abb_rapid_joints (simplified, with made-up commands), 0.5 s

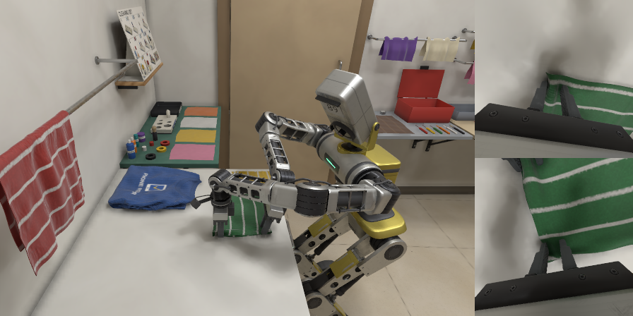R joints 112 -10 -106 86 100 -76 102, 392 120 796, 24 -3 -97, -15 -99 0, 23. L joints 106 18 -112 68 112 -80 36, 545 107 794, 0 -2 -100, -15 -99 2, 27. Torso joints 215. Base. Camera 650 915 1526, -17 -86 -48, -98 18 2
T_ROB_R: MoveAbsJ [112.0,-10.0,-105.6,85.8,99.6,-75.7,101.8], v10, fine, tool0;
T_ROB_R: g_MoveTo 23.1;
T_ROB_L: MoveAbsJ [106.2,18.3,-112.3,67.7,111.8,-79.8,35.7], v10, fine, tool0;
T_ROB_L: g_MoveTo 26.7;
Set_torso [214.9];
Set_base [0.0,0.0,0.0];

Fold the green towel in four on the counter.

T_ROB_R: MoveAbsJ [112.6,-9.7,-106.8,86.4,100.6,-74.9,101.5], v20, fine, tool0;
T_ROB_R: g_MoveTo 16.6;
T_ROB_L: MoveAbsJ [105.8,17.2,-112.2,67.0,112.0,-80.1,36.1], v20, fine, tool0;
T_ROB_L: g_MoveTo 18.6;
Set_base [0.1,0.0,0.0];
